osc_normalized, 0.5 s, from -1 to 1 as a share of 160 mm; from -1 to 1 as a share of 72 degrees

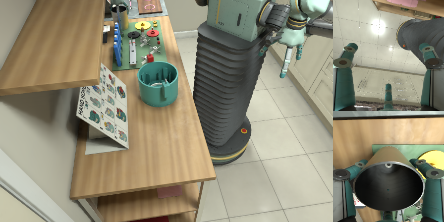R 164 -828 968, 0 0 -100, -33 95 0, 101, tips 0 -59 147, 52 28 147, -50 28 147. L 282 339 1200, 0 0 -100, 0 -100 0, 142, tips 0 82 147, 71 -41 147, -71 -41 147. Base. Camera 1134 532 1780, -48 -46 -75, -67 74 -3

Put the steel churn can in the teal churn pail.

[0.001, 0.027, 0.139, 0.004, 0.000, 0.004, -0.20, 0.000, 0.000, 0.000, 0.000, 0.000, 0.000, 0.000, 0.000, 0.000, 0.000, 0.000, 0.000, 0.000, 0.000, 0.000, -1.00, 0.000, 0.000, 0.000, 0.000, 0.000, 0.000, 0.000, 0.000, 0.000, 0.000, 0.000, 0.000]
